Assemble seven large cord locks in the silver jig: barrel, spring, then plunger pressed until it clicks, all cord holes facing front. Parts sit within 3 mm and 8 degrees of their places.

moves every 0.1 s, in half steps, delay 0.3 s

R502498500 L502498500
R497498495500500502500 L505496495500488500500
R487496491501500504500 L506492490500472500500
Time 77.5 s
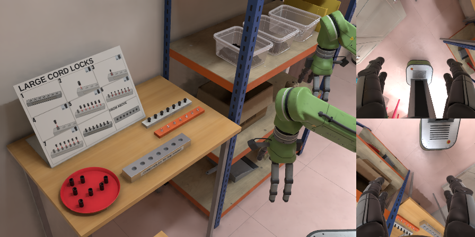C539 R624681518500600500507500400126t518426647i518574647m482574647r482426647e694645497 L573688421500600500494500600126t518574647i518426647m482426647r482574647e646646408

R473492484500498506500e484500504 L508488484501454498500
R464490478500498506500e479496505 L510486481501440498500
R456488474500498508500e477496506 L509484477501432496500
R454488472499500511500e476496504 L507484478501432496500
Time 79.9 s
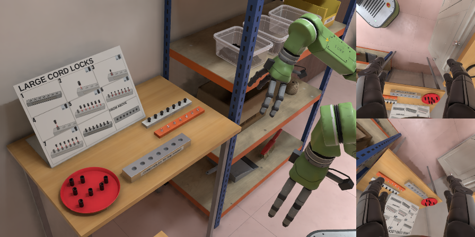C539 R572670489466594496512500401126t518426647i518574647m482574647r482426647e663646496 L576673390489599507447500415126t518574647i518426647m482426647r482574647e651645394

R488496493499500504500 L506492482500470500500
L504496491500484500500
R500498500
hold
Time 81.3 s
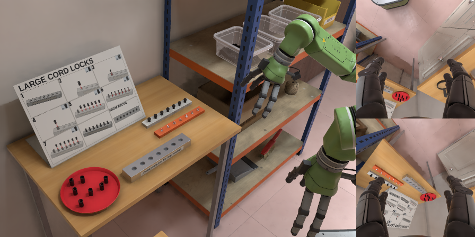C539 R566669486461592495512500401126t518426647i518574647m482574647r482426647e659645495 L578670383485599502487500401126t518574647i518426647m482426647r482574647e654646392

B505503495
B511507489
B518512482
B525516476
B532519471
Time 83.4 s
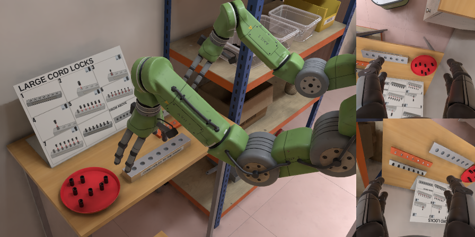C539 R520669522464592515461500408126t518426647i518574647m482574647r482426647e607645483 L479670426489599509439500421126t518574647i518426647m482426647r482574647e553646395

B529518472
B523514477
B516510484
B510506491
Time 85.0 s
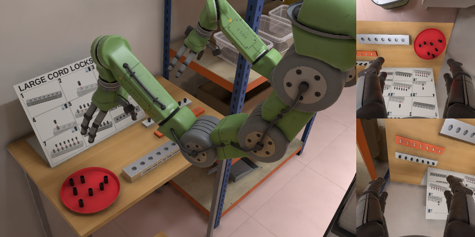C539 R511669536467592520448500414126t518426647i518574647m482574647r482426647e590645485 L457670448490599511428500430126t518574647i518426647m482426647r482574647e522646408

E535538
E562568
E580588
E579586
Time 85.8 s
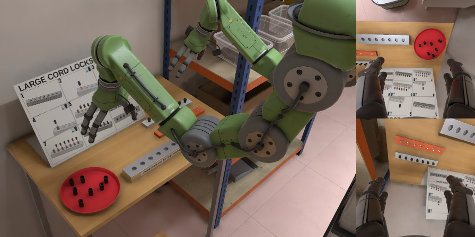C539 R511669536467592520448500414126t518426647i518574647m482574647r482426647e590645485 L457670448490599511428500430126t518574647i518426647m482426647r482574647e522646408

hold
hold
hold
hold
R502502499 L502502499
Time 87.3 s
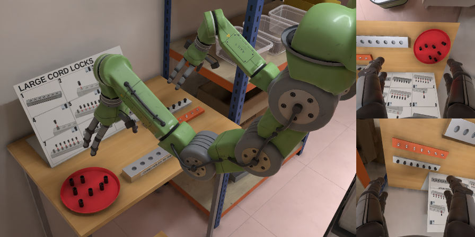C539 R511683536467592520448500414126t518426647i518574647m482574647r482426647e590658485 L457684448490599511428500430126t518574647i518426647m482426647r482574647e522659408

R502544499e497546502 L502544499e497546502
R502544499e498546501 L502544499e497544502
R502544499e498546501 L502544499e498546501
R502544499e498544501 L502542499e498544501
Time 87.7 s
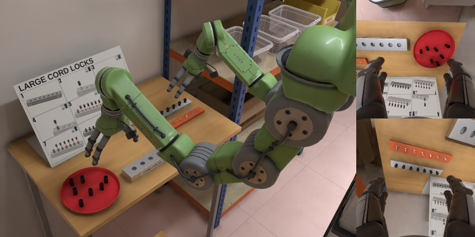C539 R511692536467592520448500414126t518426647i518574647m482574647r482426647e590668485 L457693448490599511428500430126t518574647i518426647m482426647r482574647e522668408

R503542498e498544501 L502540499e497544502
R502536499e497542502 L502536499e497540502
R502528499e495536503 L502528499e497534502
R502516499e495522503 L502516499e497520502
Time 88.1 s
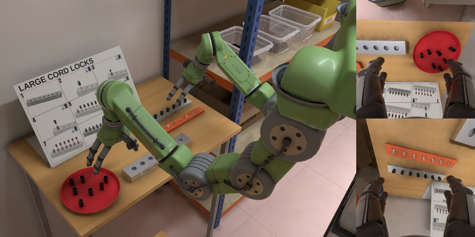C539 R511702536467592520448500414126t518426647i518574647m482574647r482426647e590677485 L457703448490599511428500430126t518574647i518426647m482426647r482574647e522678408

hold
L503498498
hold
hold
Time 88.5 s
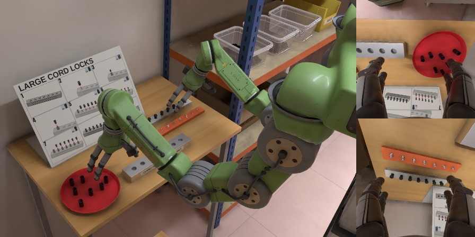C539 R511708536467592520448500414126t518426647i518574647m482574647r482426647e590685485 L457709448490599511428500430126t518574647i518426647m482426647r482574647e522685408

hold
L490498499502494503500t500494500i500506500m500506500r500494500
L480498497505490504500t500489500i500511500m500511500r500489500
L471496498507484508500t500489500i500512500m500512500r500488500
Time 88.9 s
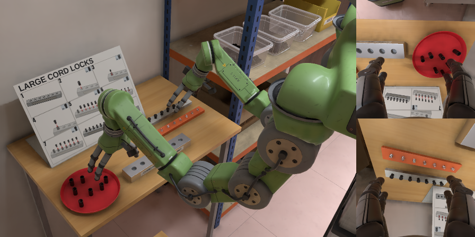C539 R511708536467592520448500414126t518426647i518574647m482574647r482426647e590685485 L457709448490599511428500430126t518574647i518426647m482426647r482574647e522685408

L464496497508480509500t500491500i500511500m500511500r500489500
L460496498509478511500t500494500i500511500m500511500r500489500
L458496499510478513500t500495500i500511500m500511500r500489500
L458496499510476513500t500495500i500511500m500511500r500489500
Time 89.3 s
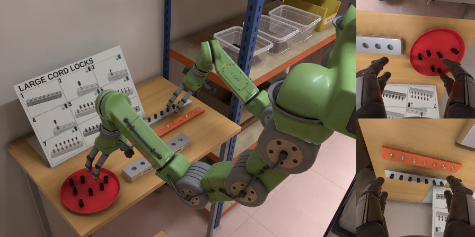C539 R511708536467592520448500414126t518426647i518574647m482574647r482426647e590685485 L453709448486598512433500426111t518564647i518437647m482437647r482563647e520686408

L460496498508476514500t500493500i500511500m500511500r500489500
L460496498508476514500t500492500i500511500m500511500r500489500
L460498498507476512500t500491500i500512500m500512500r500488500
L460498498505478513500t500491500i500512500m500512500r500488500
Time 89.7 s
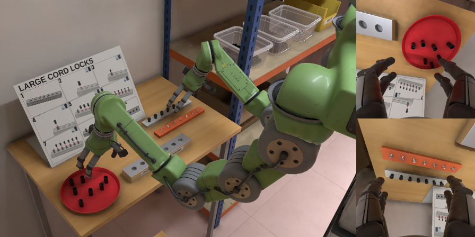C539 R511708536467592520448500414126t518426647i518574647m482574647r482426647e590685485 L444708448476596515446500416090t518556647i518450647m482450647r482550647e518686407

L461500499506478515500t500491500i500512500m500512500r500488500
L465516499505480513500t500492500i500512500m500512500r500488500
L472530500504482511500t500490500i500513500m500513500r500487500
L484540500t500488500i500507500m500507500r500493500
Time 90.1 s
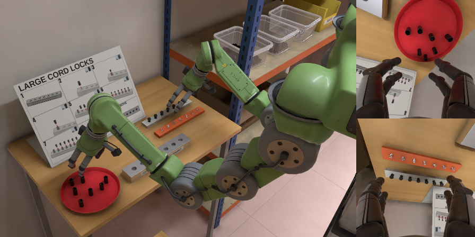C539 R511708536467592520448500414126t518426647i518574647m482574647r482426647e590685485 L434708447465593515461500408066t518545647i518463647m482463647r482537647e517686408

L495542498500496504500t500488500i500506500m500506500r500494500
L501536497t500487500i500504500m500504500r500496500
L503526498t500496499i500508498m500508498r500492498
L504512500t500486495i500522491m500522491r500478491
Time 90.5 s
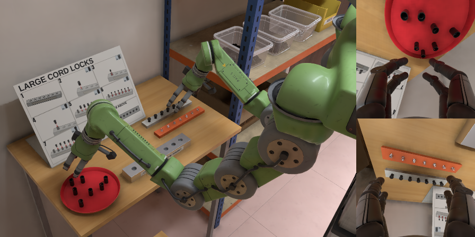C539 R511708536467592520448500414126t518426647i518574647m482574647r482426647e590685485 L428713447458590513473500404040t518533647i518477647m482477647r482523647e518687407

Lt500498500i500501500m500501500r500499500
Lt500491498i500508497m500508497r500492497
Lt500503502i500489504m500489504r500511504
hold
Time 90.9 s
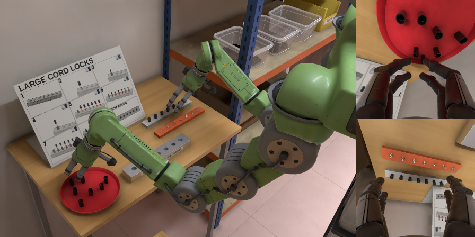C539 R511708536467592520448500414126t518426647i518574647m482574647r482426647e590685485 L427719447457589512473500404017t518521646i518487644m482487644r482513644e520689406

Li500491503
hold
hold
L499512498500496500500
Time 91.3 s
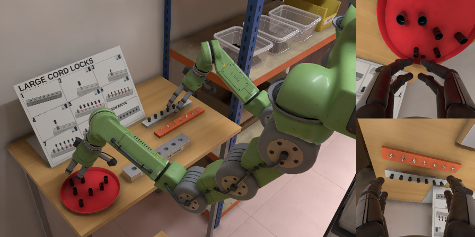C539 R511708536467592520448500414126t518426647i518574647m482574647r482426647e590685485 L428719447456589512473500404016t518518646i518485646m482485646r482515646e520689406

L497524499500494500500
L500526500
L502518499
L502510499
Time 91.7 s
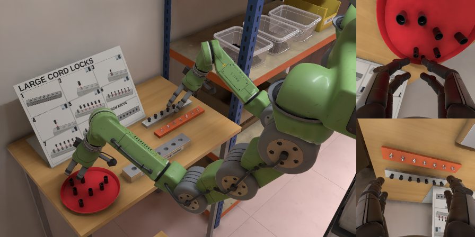C539 R511708536467592520448500414126t518426647i518574647m482574647r482426647e590685485 L427720447456589512474500403021t518519646i518481647m482482646r482518646e520689406

hold
hold
hold
Lt500495500i500505500m500505500r500495500
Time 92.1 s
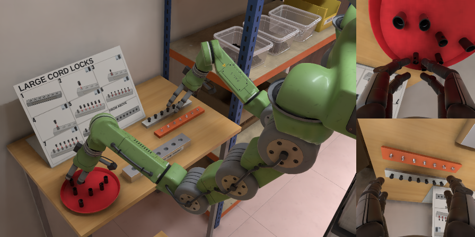C539 R511708536467592520448500414126t518426647i518574647m482574647r482426647e590685485 L427725447456589511476500403022t518519646i518481647m482482646r482518646e521689406

hold
Lt500495500i500505500m500505500r500495500
Lt500495500i500505500m500505500r500495500
Lt500495500i500505500m500505500r500495500
Lt500501500i500501500m500505500r500495500
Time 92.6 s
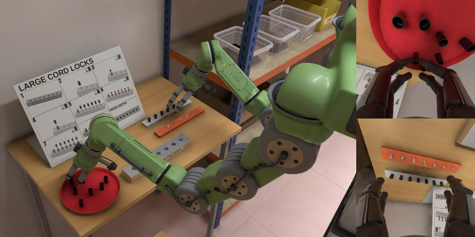C539 R511708536467592520448500414126t518426647i518574647m482574647r482426647e590685485 L427725447456589511476500403013t518515646i518485647m482485647r482515647e521689406

Lm500505500r500495500
Lm500505500r500495500
Lt500497499i500505498m500502499r500498499
Lt500492497i500511496m500507496r500493496
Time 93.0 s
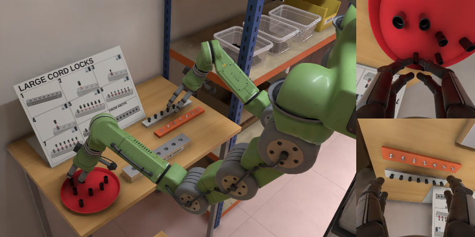C539 R511708536467592520448500414126t518426647i518574647m482574647r482426647e590685485 L427725447456589511476500403011t518514647i518486648m482491647r482509647e521689406

Lt500488496i500517493m500513493r500487493
Lt500487495i500518492m500515492r500485492
Lm500514493r500486493
L502492499
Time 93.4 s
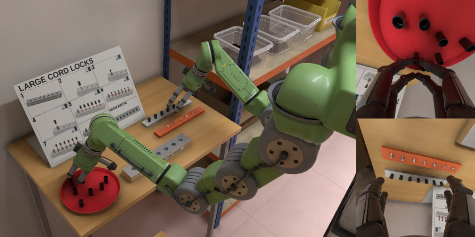C539 R511708536467592520448500414126t518426647i518574647m482574647r482426647e590685485 L427725447456589511476500403009t518513646i518488647m482494646r482506646e521689406

L502484499
L505466502
L512446505500502500500
L531440519500508500500
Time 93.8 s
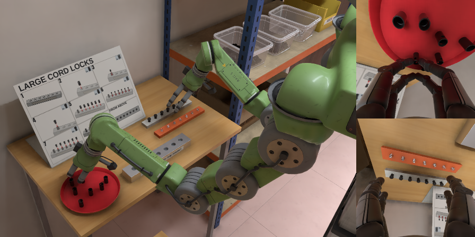C539 R511708536467592520448500414126t518426647i518574647m482574647r482426647e590685485 L427724447456589511476500403008t518513647i518488647m482494645r482506645e521689406

L560450537500518500500
R503498501 L583468549500524500500
L594484557500526500500
L596496560499528498500
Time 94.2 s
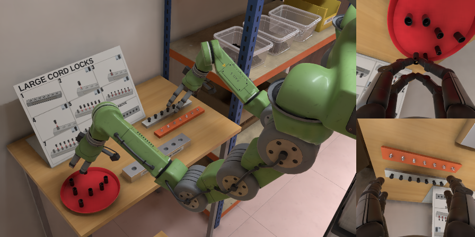C539 R511708536467592520448500414126t518426647i518574647m482574647r482426647e590685485 L431714450456589513472500404008t518513647i518488647m482494645r482506645e520689407

L599500561499528498500
L596500560499528498500
L598500559500528500500
L598500559502530499500
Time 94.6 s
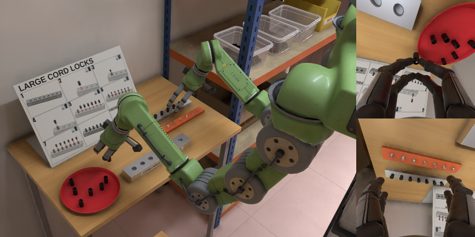C539 R511708536467592520448500414126t518426647i518574647m482574647r482426647e590685485 L450711462459589521454500411008t518513647i518488647m482494645r482506645e529692409

L597500558502528499500
L597500558501528497500
L598500559499528498500
L595498559500528500500
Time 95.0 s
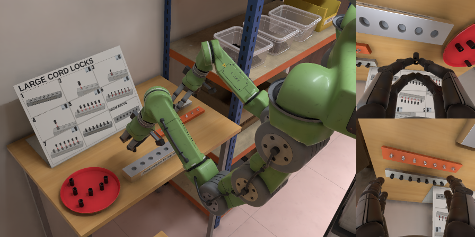C539 R511708536467592520448500414126t518426647i518574647m482574647r482426647e590685485 L470711475464589528437500422008t518513647i518488647m482494645r482506645e538695410

L597498558502528499500
L593498555502528499500
L587500552502526499500
L568506539499520498500
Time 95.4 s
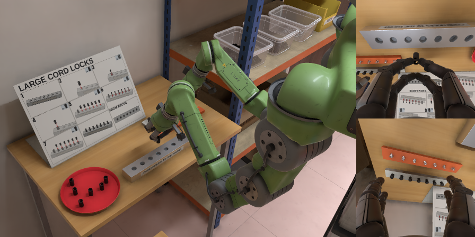C539 R511708536467592520448500414126t518426647i518574647m482574647r482426647e589685485 L490711488470589534423499436008t518513647i518488647m482494645r482506645e544696411

L543516524499512498500
L520518511502506499500
hold
hold
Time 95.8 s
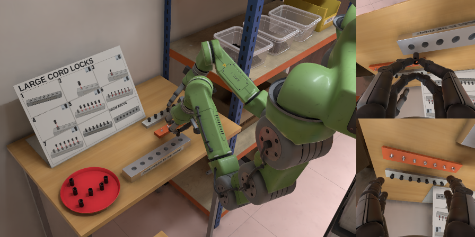C539 R511708536467592520448500414126t518426647i518574647m482574647r482426647e589685485 L507712498477589538414499449008t518513647i518488647m482494645r482506645e549696414

L501498497
hold
hold
L501510497
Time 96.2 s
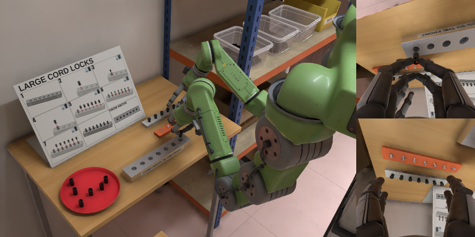C539 R511708536467592520448500414126t518426647i518574647m482574647r482426647e589685485 L508714499477589539413500450008t518513647i518488647m482494645r482506645e550697413

L501522497
L501526497
L502520499
L502516499
L502514499
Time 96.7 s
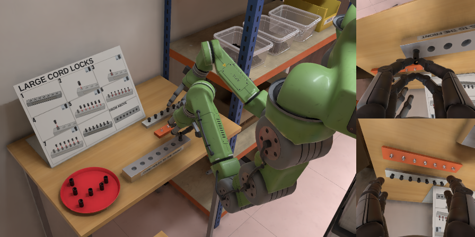C539 R511708536467592520448500414126t518426647i518574647m482574647r482426647e589685485 L508717499478589539413500450008t518513647i518488647m482494645r482506645e550697412

L501510497
hold
L501500497
hold
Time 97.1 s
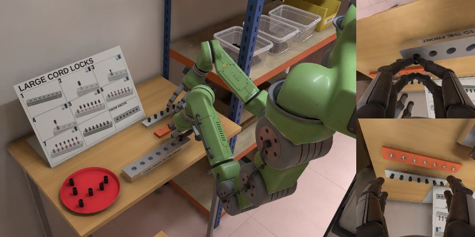C539 R511708536467592520448500414126t518426647i518574647m482574647r482426647e589685485 L508721499478589539413500450008t518513647i518488647m482494645r482506645e551698411

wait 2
Lt500494498i500509497m500507497r500493497
L502502499t500501500i500501500m500501500r500499500
Li500499500m500499500r500501500
Lt500501500i500498500m500498500r500502500
Lt500502500i500498500
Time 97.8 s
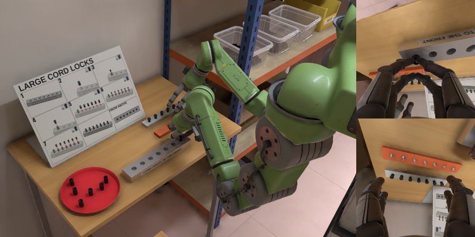C539 R511708536467592520448500414126t518426647i518574647m482574647r482426647e589685485 L508721499477589539413500450009t518513647i518488647m482494645r482506645e551698411

Lt500503500i500497500m500498500r500502500
L501496497t500507500i500493500m500491500r500509500
L501490497t500507500i500492500m500490501r500510501
L499480498t500504500i500495500
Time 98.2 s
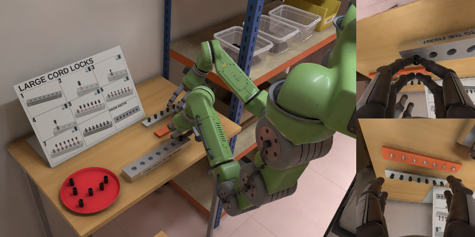C539 R511708536467592520448500414126t518426647i518574647m482574647r482426647e589685485 L508721499477589539413500450013t518515647i518486647m482492646r482508646e551698411

L498472497500502500500t500499500i500499500m500495501
L485470486500506500500t500497500i500501500r500502500
L466472469500512500500
L445484448500520500500r500501500
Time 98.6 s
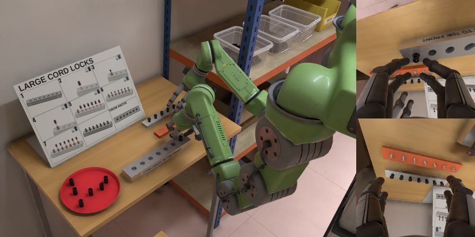C539 R511708536467592520448500414126t518426647i518574647m482574647r482426647e589685485 L508719499478589539413500451026t518522647i518480647m482483646r482517646e551698411

L429494435500526500500
L421498425500528500500
L418500425500528500500e464502481
L419498426500528500500e460498486
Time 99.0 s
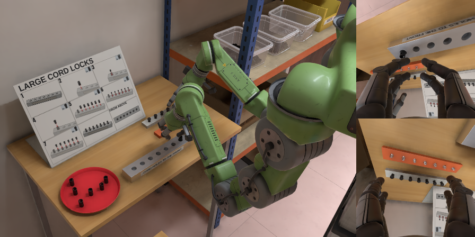C539 R511708537467592520448500414126t518426647i518574647m482574647r482426647e590685485 L500715491482589542408500460022t518519647i518481647m482481647r482518646e548697410

L422498427498528501500e456494488
L422498427498528501500e452486488
L422500427498528501500e447484488
L422498427500528500500e443480489
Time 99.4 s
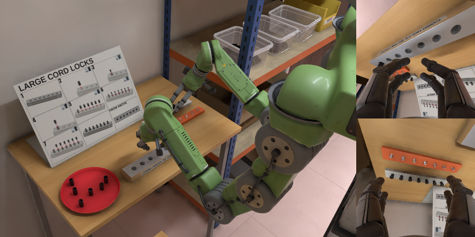C539 R511708536467592520448500414126t518426647i518574647m482574647r482426647e589685486 L483714476491589545402501480022t518519647i518481647m482481647r482519646e540698405

L421498425499528503500e438478487
L422498427499528503500
L423500429498526501500
L430504434498524501500
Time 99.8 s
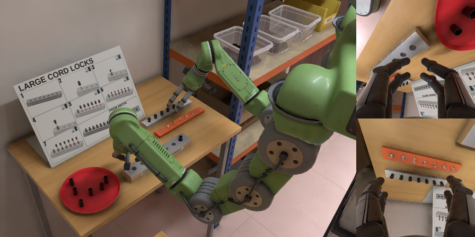C539 R511708536467592520448500414126t518426647i518574647m482574647r482426647e589685485 L467715461501589546400501500022t518519647i518481647m482481647r482519646e530694402

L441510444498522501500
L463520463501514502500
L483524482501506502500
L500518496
